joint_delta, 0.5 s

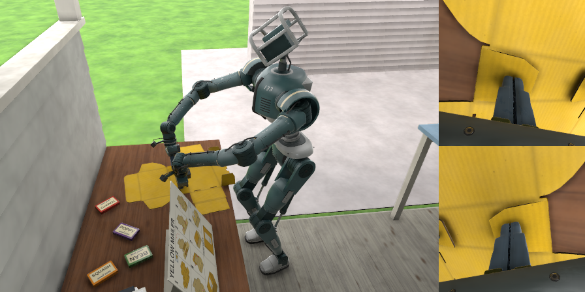R joints 73 20 -98 59 102 -57 33, 560 -69 802, 0 35 -94, 1 -94 -35, 0. L joints 74 22 -99 60 102 -59 33, 556 88 802, -1 -34 -94, 1 -94 34, 1. Torso joints 413. Base. Camera 741 1298 1839, -25 -79 -56, -95 30 0

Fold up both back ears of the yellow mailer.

R606527470616452399643524 L603487471534502360564529
